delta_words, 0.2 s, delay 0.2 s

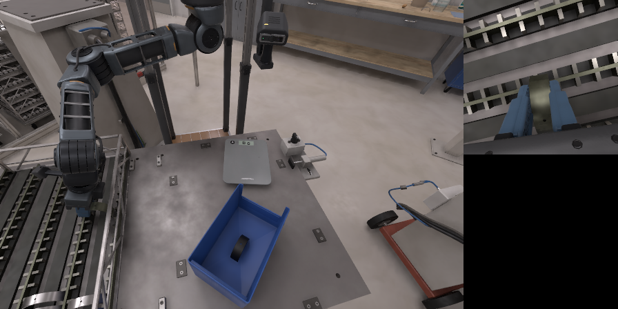R -395 561 284, -35 94 -6, -15 1 99, 25. Camera 610, 3 74 67, 100 -4 0

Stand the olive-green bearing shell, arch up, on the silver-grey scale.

R up 38 ccw 4 tipright 1 close 25
